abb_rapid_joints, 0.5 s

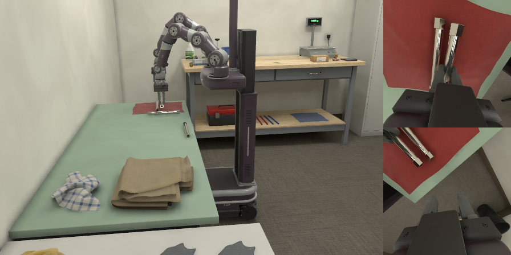R joints 1 31 13 107 0 28 -63, 443 -194 273, 1 0 -100, 89 -46 1, 49. L joints -27 46 12 99 0 23 -60, 420 4 193, -1 1 -100, -100 -4 1, 18. Torso joints 718. Base. Camera 301 2228 759, -3 -95 -32, -100 4 -2
T_ROB_R: MoveAbsJ [0.6,31.0,12.8,107.3,-0.2,28.1,-63.2], vmax, fine, tool0;
T_ROB_R: g_MoveTo 49.0;
T_ROB_L: MoveAbsJ [-27.2,46.3,12.2,98.9,-0.3,23.0,-60.2], vmax, fine, tool0;
T_ROB_L: g_MoveTo 18.0;
Set_torso [718.4];
Set_base [0.0,0.0,0.0];

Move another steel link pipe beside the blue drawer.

T_ROB_L: MoveAbsJ [-27.4,48.8,12.9,97.2,-0.3,21.4,-60.0], vmax, fine, tool0;
T_ROB_L: g_MoveTo 9.1;
Set_base [0.0,-0.2,0.0];
